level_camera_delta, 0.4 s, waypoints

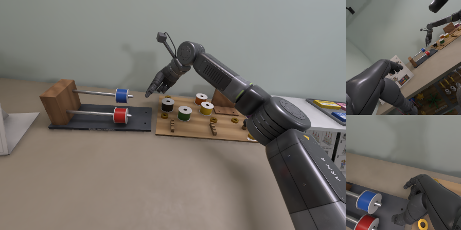R -62 282 520, -58 74 -34, -10 34 93, 52, tips 15 1 125, 15 92 126, 6 43 74, -10 41 66, -21 39 59. L -322 105 -181, 2 87 50, -3 50 -87, 96, tips 15 12 123, 21 -106 124, 4 -106 125, -13 -107 122, -28 -104 102. Base. Head -24 20. Camera 1171, 8 59 81, 99 -13 0

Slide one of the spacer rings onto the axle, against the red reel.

R526506531526478459501t500500500i500501500m500500500r500499500l501500500 L500500500 B500500500
